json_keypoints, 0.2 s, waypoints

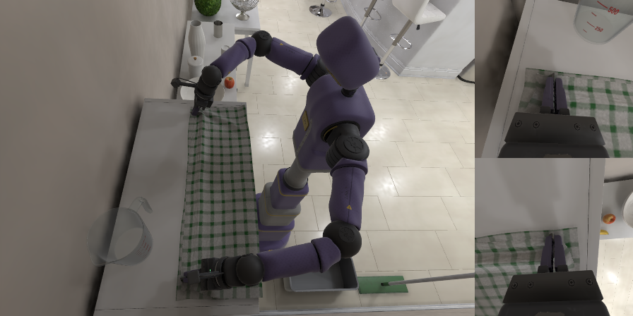R 475 -103 1339, 36 1 -93, 2 -100 -1, 2. L 454 455 1338, 81 2 -59, 3 -100 0, 2. Camera 390 511 2027, -9 -51 -85, -100 3 8
{"right": {"points": [431.9, -104.8, 1450.6, 474.7, -91.9, 1338.7, 475.1, -114.4, 1338.5]}, "left": {"points": [357.0, 452.0, 1408.7, 454.4, 443.6, 1338.3, 453.8, 465.7, 1338.3]}}

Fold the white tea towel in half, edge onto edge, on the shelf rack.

{"right": {"points": [431.9, -105.0, 1448.3, 474.5, -93.8, 1336.2, 474.9, -113.7, 1336.1]}, "left": {"points": [356.9, 454.6, 1406.6, 454.3, 447.2, 1336.2, 453.7, 467.2, 1336.1]}}
